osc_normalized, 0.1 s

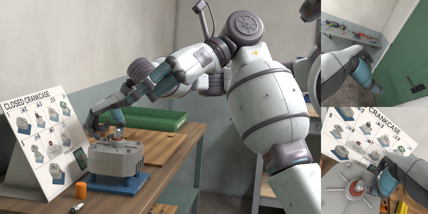R 788 28 979, -1 -1 -100, 100 -4 -1, 10, tips 24 37 133, 26 79 135, 9 54 92. L 532 591 1231, 79 5 -61, 9 -100 4, 68, tips 21 2 153, 21 -118 155, 9 -54 93. Base. Camera 272 1553 1380, 21 -96 -17, -97 -23 7

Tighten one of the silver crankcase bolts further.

[0.003, 0.004, 0.000, 0.008, 0.000, 0.237, 0.84, 0.000, 0.000, 0.000, 0.000, 0.000, 0.000, 0.000, 0.000, 0.000, 0.000, 0.000, 0.000, 0.000, 0.000, 0.000, -0.14, 0.000, 0.000, 0.000, 0.000, 0.000, 0.000, 0.000, 0.000, 0.000, 0.000, 0.000, 0.000]
